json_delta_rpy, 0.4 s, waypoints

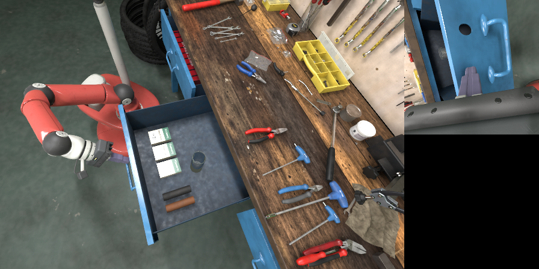R 362 -346 166, 73 33 -60, -42 -48 -77, 0. Camera 653 -477 930, -9 44 -90, 90 43 12

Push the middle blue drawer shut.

{"arm": {"position": {"x": 50.3, "y": 51.0, "z": 0.0}, "rotation": {"roll": 0.1, "pitch": -0.1, "yaw": 0.1}}}
